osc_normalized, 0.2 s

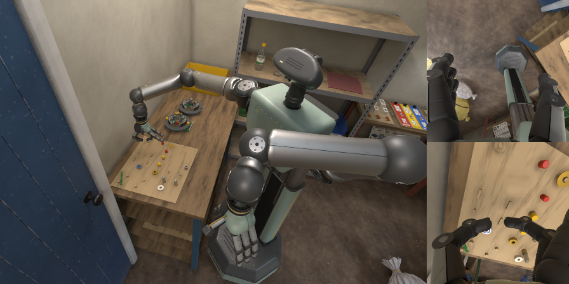R 486 -577 118, 0 0 -100, -95 31 0, 17, tips 0 -18 129, 23 103 129, 0 17 131, -23 100 132. L 495 267 507, 0 0 -100, 0 -100 0, 126, tips 0 76 145, 23 -74 147, 0 -74 147, -23 -74 147. Base. Camera 728 467 1135, -41 -59 -70, -86 51 8

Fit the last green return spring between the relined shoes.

[0.000, 0.000, 0.000, 0.000, 0.000, 0.000, 0.73, 0.000, 0.000, 0.000, 0.000, 0.000, 0.000, 0.000, 0.000, 0.000, 0.000, 0.000, 0.000, -0.002, -0.003, 0.002, 0.000, 0.000, 0.000, -1.00, 0.000, 0.000, 0.000, 0.000, 0.000, 0.000, 0.000, 0.000, 0.000, 0.000, 0.000, 0.000, 0.251, 0.252, 0.000]
